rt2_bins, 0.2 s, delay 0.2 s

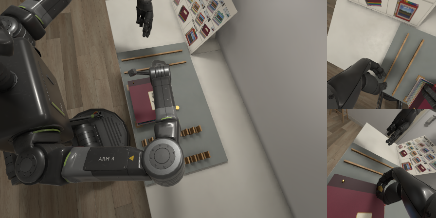R 487 3 882, 0 -1 -100, 47 88 -1, 11, tips 15 33 124, 24 59 125, 6 59 125, -10 41 58, -22 41 52. L 519 200 947, -44 -59 -67, -42 -53 74, 15, tips 15 -32 125, 24 -62 126, 6 -62 126, -10 -41 66, -21 -40 59. Base. Camera 292 -347 1592, 22 25 -94, 90 -42 9

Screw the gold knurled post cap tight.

0 129 128 128 127 128 71 255 128 128 128 128 128 128 128 128 128 128 129 127 128 129 127 128 128 128 128 128 128 217 128 128 128 128 128 128 128 128 128 128 128 128 128 128 128 128 128 128
